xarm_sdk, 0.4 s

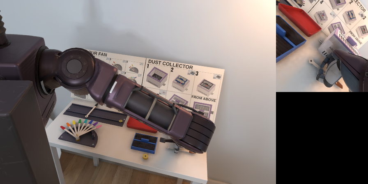R 261 -514 5, 0 0 -100, 95 -30 0, 0, tips 15 29 90, 16 46 92, 5 37 53, -8 35 49, -17 32 45. Base. Camera -359 -264 722, 83 -8 -55, -7 -100 5
arm.set_servo_cartesian([260.5, -514.3, 4.9, 180.0, 0.2, 72.6])
arm.set_gripper_position(0)
arm.move_thumb(14.5, 29.3, 90.5)
arm.move_index(15.6, 45.7, 92.0)
arm.move_middle(5.2, 36.9, 53.0)
arm.move_ring(-8.3, 34.8, 48.5)
arm.move_little(-17.3, 31.9, 45.5)
base.move(0.0, 0.0, 0.0)

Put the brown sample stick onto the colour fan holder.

arm.set_servo_cartesian([261.5, -513.8, 17.6, 179.9, 0.2, 72.6])
arm.move_thumb(15.5, 35.1, 87.7)
arm.move_index(16.8, 41.1, 89.5)
arm.move_middle(5.1, 36.9, 53.0)
arm.move_ring(-8.4, 34.9, 48.0)
arm.move_little(-16.8, 31.9, 45.8)
base.move(0.1, -0.1, 0.0)
